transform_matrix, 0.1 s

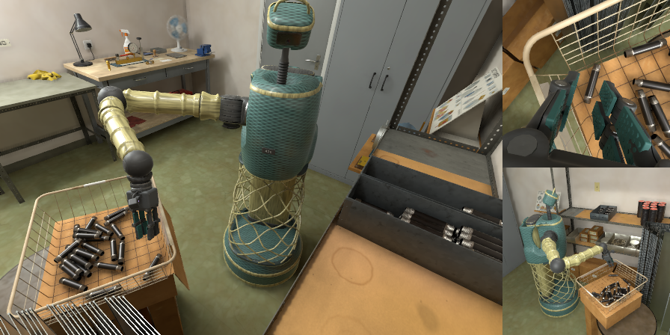R 700 -300 915, 36 19 -91, 6 -98 -18, 30. Base. Camera 1150 142 1587, -79 -18 -58, -26 96 6
matrix: 0.932 0.056 0.358 0.700 -0.015 -0.981 0.192 -0.300 0.362 -0.185 -0.914 0.915; gripper: 0.030
base: 0.000 0.000 0.000

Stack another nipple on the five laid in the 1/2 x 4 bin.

matrix: 0.976 0.058 0.208 0.714 0.007 -0.970 0.242 -0.305 0.216 -0.235 -0.948 0.885
